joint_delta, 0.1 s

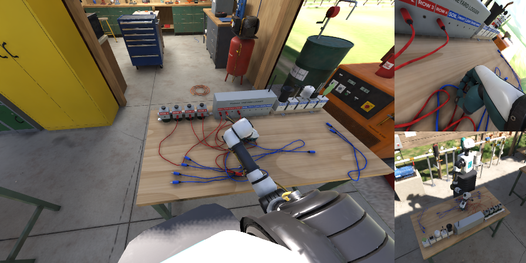R joints 5 25 99 -10 -92 72, 410 -464 9, 0 0 -100, 29 -96 0, 0, tips 18 38 107, 19 53 108, 7 44 66, -10 40 59, -22 40 53. Torso joints 395. Base. Head -22 48. Camera 70 -34 635, 61 -25 -75, -37 -93 0

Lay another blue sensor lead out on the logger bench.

R501502506502493498501t500505498i501494498m500501499r500501499l500501499 B500500500
